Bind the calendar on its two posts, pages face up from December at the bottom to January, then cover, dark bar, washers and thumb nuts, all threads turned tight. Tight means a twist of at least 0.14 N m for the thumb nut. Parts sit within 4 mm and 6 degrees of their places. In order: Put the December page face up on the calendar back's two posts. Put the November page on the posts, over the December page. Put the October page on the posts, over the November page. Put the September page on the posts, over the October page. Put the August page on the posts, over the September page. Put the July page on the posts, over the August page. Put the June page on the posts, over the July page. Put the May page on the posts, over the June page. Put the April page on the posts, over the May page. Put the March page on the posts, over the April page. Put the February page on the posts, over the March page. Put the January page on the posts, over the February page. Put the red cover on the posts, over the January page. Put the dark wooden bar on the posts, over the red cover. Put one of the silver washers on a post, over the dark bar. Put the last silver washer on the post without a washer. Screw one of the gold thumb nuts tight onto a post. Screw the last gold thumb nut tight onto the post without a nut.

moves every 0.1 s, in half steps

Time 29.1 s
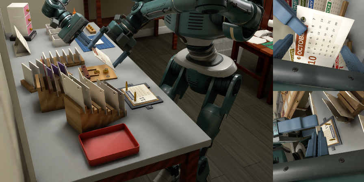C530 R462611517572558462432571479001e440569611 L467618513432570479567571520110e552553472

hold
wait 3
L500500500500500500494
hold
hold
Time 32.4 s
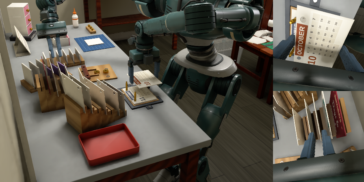C530 R424623524520582446406500465016e442570623 L507651530500600500591500541099e545569472

hold
hold
R504516489 L490504486
R509532478 L481508473
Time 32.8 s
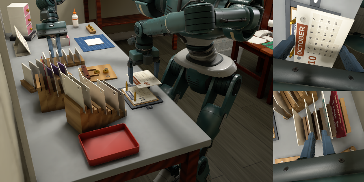C530 R424624524520582446406500465016e442570623 L506651529500600500592500540099e545569471

R513542473 L477510468
R514540475 L481510473
R511528485 L490510484500502500500
R505514491500500500484 L495512494
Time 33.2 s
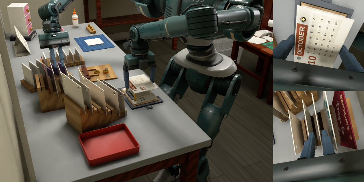C530 R427632519521582446406500465016e441572618 L502653524500600500592500540099e547571470

R501504496 L498518499e494502505
L499522502
L499518502
L502512501
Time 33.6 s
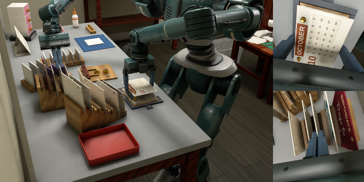C530 R427632518521582446406500465002e440572618 L502657524500600500592500540099e546572471

hold
hold
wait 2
L500510500
L500522500
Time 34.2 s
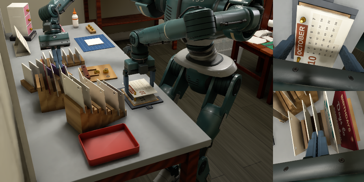C530 R427632518521582446406500465001e440572618 L502658524500600500592500540099e545573470

L500526500
L500522500500500500511
L500514500
hold
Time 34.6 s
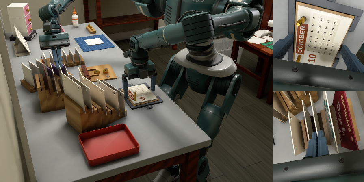C530 R427632518521582446406500465001e440572618 L502663524500600500592500540110e545576471

hold
R500498500 L500496500
R500490500 L500480500
R500476500 L498460499
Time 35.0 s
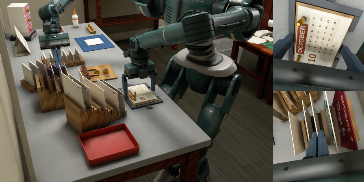C530 R427632518521582446406500465001e441572618 L502662524500600500592500540110e545575471

R500450500 L498434499499500504500
R500426500 L499416497498500508500
R502404501e509464505 L497408497493502517500
R504396499501500498500 L492410498490504526500
